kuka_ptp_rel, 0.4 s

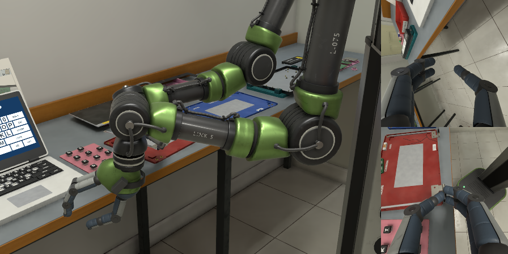R joints -38 22 66 -53 -105 -133, 464 -69 70, -38 -56 -73, -84 54 2, 0, tips 0 -6 144, 12 6 146, -12 7 146. L joints 14 -2 107 0 -100 -2, 542 329 88, 69 14 -71, -69 -14 -71, 36, tips 0 27 145, 12 -26 146, -12 -26 146. Torso joints 678. Base. Camera 224 1068 605, 12 -91 -39, -99 -13 -1

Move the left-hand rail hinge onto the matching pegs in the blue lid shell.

R: PTP_REL {A1 4.41, A2 -11.05, A3 16.38, A4 -1.01, A5 -0.99, A6 -6.04}
L: PTP_REL {A1 -0.02, A2 -0.03, A3 0.05, A4 -0.01, A5 -0.01, A6 0.01}
L: GRIP(36.3)
